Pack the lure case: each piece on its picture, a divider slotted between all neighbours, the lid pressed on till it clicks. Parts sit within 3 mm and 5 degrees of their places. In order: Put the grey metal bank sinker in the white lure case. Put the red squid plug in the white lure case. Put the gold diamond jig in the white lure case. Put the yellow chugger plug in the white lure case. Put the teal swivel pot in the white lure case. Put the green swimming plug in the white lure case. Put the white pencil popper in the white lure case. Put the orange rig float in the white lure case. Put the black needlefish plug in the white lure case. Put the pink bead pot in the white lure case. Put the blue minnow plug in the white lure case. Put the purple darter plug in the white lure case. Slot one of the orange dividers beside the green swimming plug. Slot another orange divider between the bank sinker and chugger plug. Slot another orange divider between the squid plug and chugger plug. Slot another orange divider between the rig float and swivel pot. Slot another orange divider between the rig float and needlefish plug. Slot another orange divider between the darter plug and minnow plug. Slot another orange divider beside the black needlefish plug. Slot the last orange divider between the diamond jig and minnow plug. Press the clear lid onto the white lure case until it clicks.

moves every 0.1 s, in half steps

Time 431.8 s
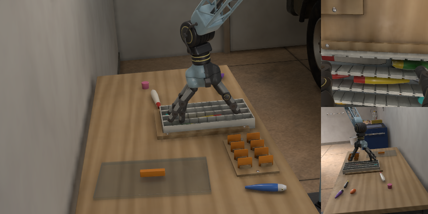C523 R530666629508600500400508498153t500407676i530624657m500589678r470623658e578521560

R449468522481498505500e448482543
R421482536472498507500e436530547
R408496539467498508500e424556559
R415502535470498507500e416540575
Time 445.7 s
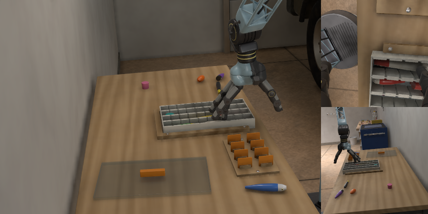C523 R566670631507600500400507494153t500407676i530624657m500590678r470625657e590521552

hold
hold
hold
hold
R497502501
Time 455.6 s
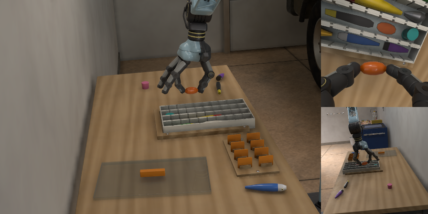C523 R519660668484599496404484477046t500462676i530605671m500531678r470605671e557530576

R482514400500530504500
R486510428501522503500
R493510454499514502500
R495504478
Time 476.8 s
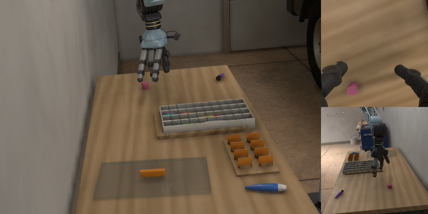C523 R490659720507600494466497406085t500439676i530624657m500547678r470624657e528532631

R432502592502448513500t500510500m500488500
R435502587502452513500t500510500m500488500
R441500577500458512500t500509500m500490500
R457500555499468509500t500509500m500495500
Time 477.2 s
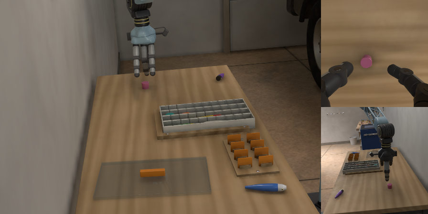C523 R478659737502600495499495400062t500449676i530624657m500534678r470624657e525536648

R474502535500480507500t500510500m500496500
R489502514t500512500
R496500502501498503500t500512500
Rt500502499m500497499
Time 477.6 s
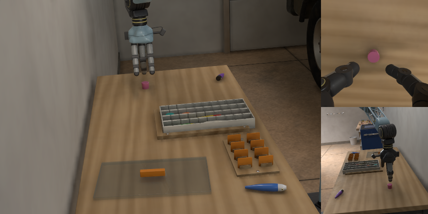C523 R475660740500600495506495400047t500461676i530624657m500531678r470624657e525537653

R500500500500500500500t500506498i500496503m500488497r500496503
Rt500503500i500500499m500501500r500501500
R501510498t500504500i500501499m500503501r500501499
R499522497t500504501
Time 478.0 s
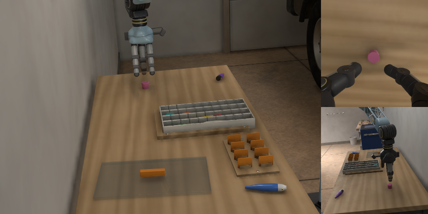C523 R475661740500600495506495400042t500464676i530624657m500529678r470624657e525538653

R501540498
R500548500
R502544501
R500532500t500502500m500498500
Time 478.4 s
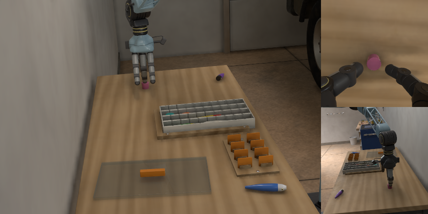C523 R475670740501600495506495400040t500467676i530625657m500530678r470624657e525543655

R501524498
R501524498t500505499i500497503m500493498r500497503
Rt500501500i500500501m500499500r500501500
R500504500t500501500
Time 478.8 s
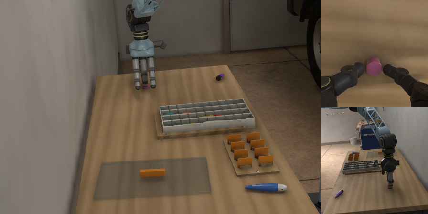C523 R475674740501600495506495400034t500470676i530624658m500526677r470624657e525546656

R500498500i500501499
hold
Rt500502500m500499500
R500502500t500505500m500495500
R500502500
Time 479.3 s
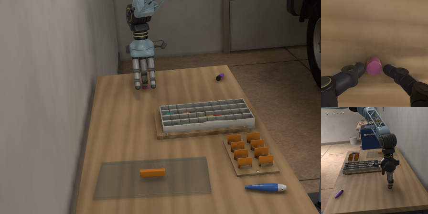C523 R475674740500600495506495400030t500472676i530622659m500525678r470624658e525546656

Rt500505500m500495500
R499500497t500502499i500502498m500497499r500501499
R501500498t500503499i500498501m500494498r500497502
R500500500i500496504r500494505
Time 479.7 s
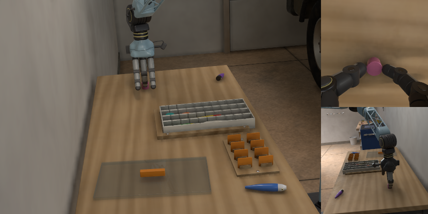C523 R475674740500600495506495400028t500473676i530619662m500524678r470620661e525547656

Rt500505499i500495504m500494498r500494505
R499496502i500497502r500497502
R500488500i500497502
R501474498t500504499i500495503
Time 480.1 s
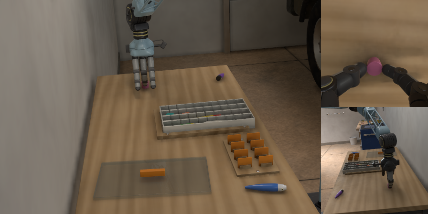C523 R475673740500600495506495400027t500474676i530614665m500524678r470611668e525546656

R508458491500496500500i500495504r500502498
R519446481500490500500i500494504
R537446459500478500500
R557454439500468500500i500500499e506450422
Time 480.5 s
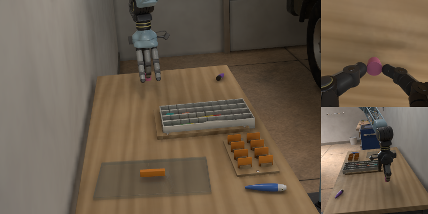C523 R480662734500600495517495402027t500474676i530608670m500524678r470608670e525537649

R572470422499460497500i500499500
R580484413499454497500i500498501
R583494408499452497500
R585498407499452497500
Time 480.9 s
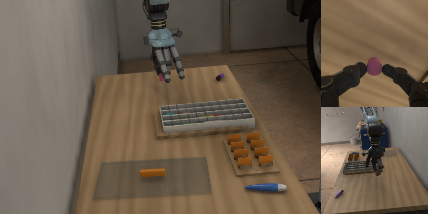C523 R497659717501600496547496412027t500474676i530606670m500524678r470608670e528528631

R586500405499452497500e530474406
R585500407499452497500
R584500406499452497500
R584500406499452497500
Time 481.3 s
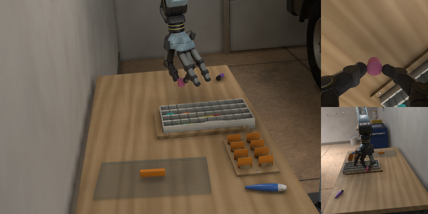C523 R514659697503600497574495433027t500474676i530606671m500524678r470608670e535521612

R585500407499452497500e546480411
R585500407499452497500e549484413
R584500409499452497500e553486413
R584500409499452497500e560484410
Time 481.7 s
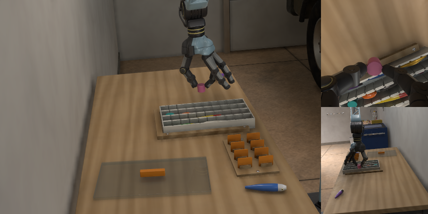C523 R531659678505600498593495462027t500474676i530606671m500524678r470608670e545517594

R583502408499452497500e566490412
R583502408498452499500e573492409
R578504414498456499500e573496416
R569504425499462497500e570502428
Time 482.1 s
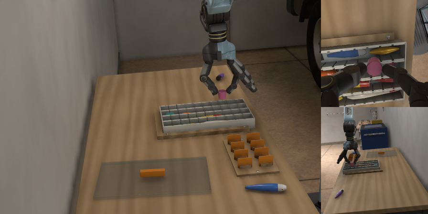C523 R548660660505600500600495495027t500474676i530606671m500524678r470608670e560516575

R550504446499472497500
R530504467498482499500
R514502485
hold
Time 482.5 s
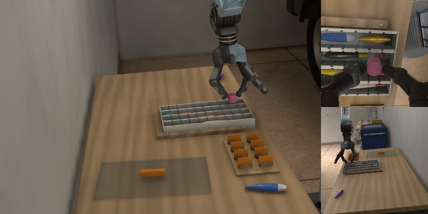C523 R554660653506600500600494506027t500474676i530606671m500524678r470608670e569516567

hold
hold
R500518500500500500500
R502534501
R504544500501498503500
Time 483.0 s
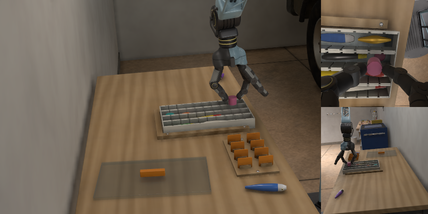C523 R554664653506600500600494506027t500474676i530606671m500524678r470608670e568519567

R503542499t500503499m500495499r500505497
R503534499t500501500m500498500r500502499
R500526500t500499500m500501500r500499500
R499516502r500498501
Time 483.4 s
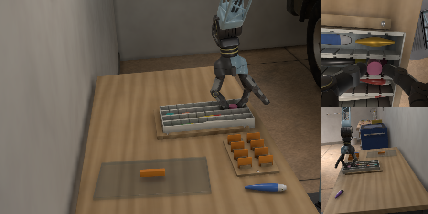C523 R555671653505600500600495506028t500473676i530606671m500525678r470609670e567526567

R500508500t500499500m500501500r500498501
R500504500t500499500r500497502
R500500500t500497500m500502500e504508498
R496492500499500486500e500506500
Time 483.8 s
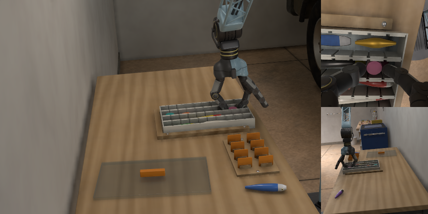C523 R554672653505600500600495506031t500472676i530606671m500526678r470606672e567527567

R491484499502500471500i500508495r500508495e488492512
R488484500502500462500i500513491r500515490e477490521
R487488502504500460500i500514490m500501500r500515488
R494494501503500472500i500511492r500511491
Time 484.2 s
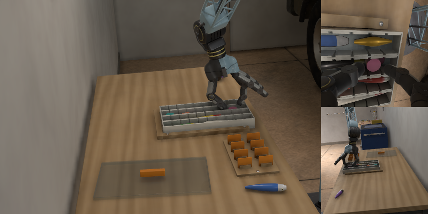C523 R553669653528596502596472506035t500470676i530617663m500528678r470617664e564527570

R499502502501500487500i500507494r500507494
R504508500r500504496
R504506500i500502498
R512504500r500502499
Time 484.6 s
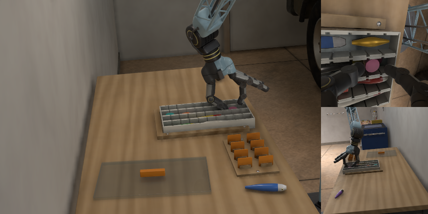C523 R553670653534594502594466506035t500470676i530621661m500528678r470623658e563529571

R522500502i500503497
R527500502i500505496
R525500501
R516500501i500504496
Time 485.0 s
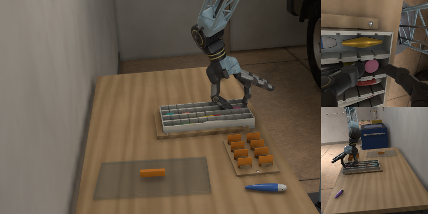C523 R558670654533594502594467506035t500470676i530624658m500528678r470625657e563528570

Ri500501499
hold
hold
R500488500
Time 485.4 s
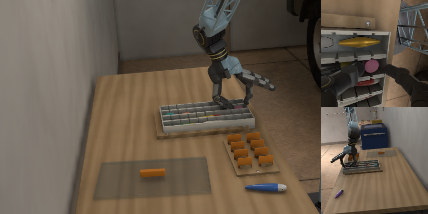C523 R559670654533594502594466506035t500470676i530625657m500528678r470625657e564528570

R499476497
R497458486500502500500
R498448468501504503500t500499500m500501500
R500452434500506504500t500495500m500505500e552442461
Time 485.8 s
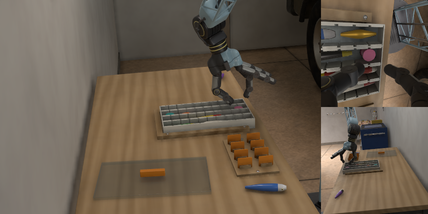C523 R559661649532595501595468504036t500469676i530625657m500529678r470625657e567521568

R505466404500508507500t500492500m500508500e575448447
R507478382500512507500t500490500m500510500e587452443
R508484373500514507500t500489500m500511500
R507486370499512509500t500488500m500512500
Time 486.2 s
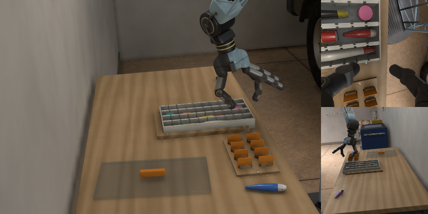C523 R560657625527596499596473496058t500459676i530625657m500540678r470625657e584510557

R508488369499512509500t500487500m500512500
R509486367499514509500t500487500m500512500e593458463
R509486367501514510500t500487500m500512500e595462467
R508486369501512510500t500487500m500512500e596468470
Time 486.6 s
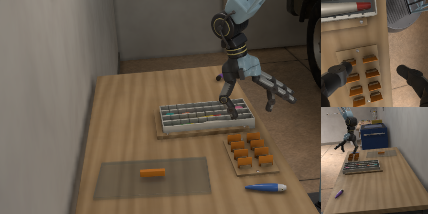C523 R561654597520598498597480486087t500444676i530625657m500555679r470625657e603501549

R508486369499512509500t500488499m500512499e590472476
R508486369499512509500t500488499m500511499e588476479
R506488368501512510500t500490500m500509500e586482482
R508488369501512510500e582488485
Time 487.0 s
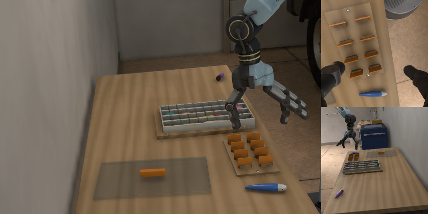C523 R563651570514599498596486478113t500431676i530625657m500567678r470625657e622496545

R508488369501514510500e578494487
R508486369501514510500t500499500e576500488
R508486369502512508500e573508488
R507486375502512508500e566516489
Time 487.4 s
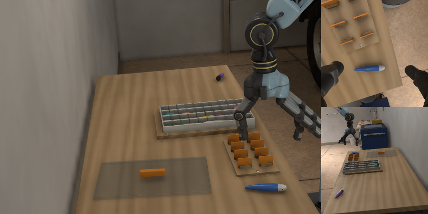C523 R564649543507600499595492468116t500430676i530625657m500569678r470625657e638496542

R505490388502512508500
R505492419500508507500
R504494448498504503500
R499496478
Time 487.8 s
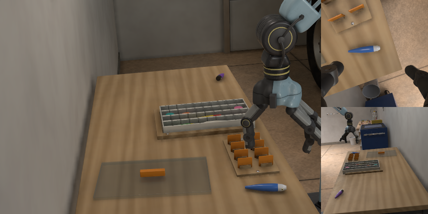C523 R565647527504600499593496463116t500430676i530625657m500569678r470625657e647499540

R499500494
hold
hold
R493518503500496500500
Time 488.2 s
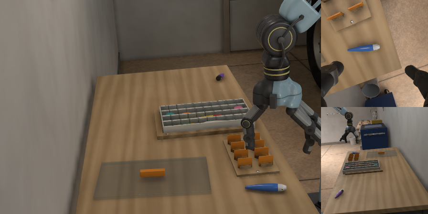C523 R565647527504600499593496463116t500430676i530625657m500569678r470625657e647499540

R487538506500492500500
R482566510500486500500
R478580512500484500500
R477590514500482500500
